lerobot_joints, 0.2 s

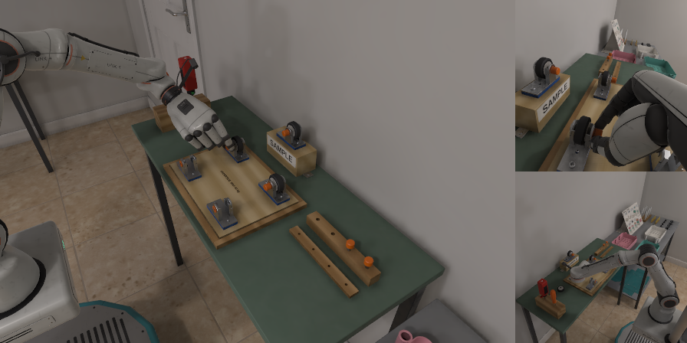R joints -28 27 95 -83 89 127, 688 88 71, 46 -18 -87, -5 -98 18, 0, tips 18 52 176, 22 84 178, 9 64 89, -14 61 79, -31 59 72. Torso joints 356. Base. Camera 321 -718 665, 39 68 -62, 85 -52 -3
{"j1.pos": -28.0, "j2.pos": 26.6, "j3.pos": 95.1, "j4.pos": -83.3, "j5.pos": 88.7, "j6.pos": 127.0, "grip.pos": 0, "thumb_x.pos": 17.6, "thumb_y.pos": 52.4, "thumb_z.pos": 176.0, "index_x.pos": 22.2, "index_y.pos": 84.2, "index_z.pos": 177.9, "middle_x.pos": 9.3, "middle_y.pos": 64.0, "middle_z.pos": 88.8, "ring_x.pos": -14.4, "ring_y.pos": 61.1, "ring_z.pos": 79.3, "little_x.pos": -31.1, "little_y.pos": 59.4, "little_z.pos": 72.1, "t1.pos": 356.4, "forward.pos": 0.0, "left.pos": 0.0, "turn_left.pos": 0.0}

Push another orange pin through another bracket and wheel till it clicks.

{"j1.pos": -27.6, "j2.pos": 27.2, "j3.pos": 94.2, "j4.pos": -83.7, "j5.pos": 87.7, "j6.pos": 127.1, "grip.pos": 0, "thumb_x.pos": 24.6, "thumb_y.pos": 81.2, "thumb_z.pos": 165.1, "index_x.pos": 27.5, "index_y.pos": 54.8, "index_z.pos": 166.1, "middle_x.pos": 9.2, "middle_y.pos": 63.9, "middle_z.pos": 88.6, "ring_x.pos": -14.9, "ring_y.pos": 60.9, "ring_z.pos": 79.6, "little_x.pos": -30.1, "little_y.pos": 58.7, "little_z.pos": 73.0, "t1.pos": 356.4, "forward.pos": 0.0, "left.pos": 0.0, "turn_left.pos": 0.0}
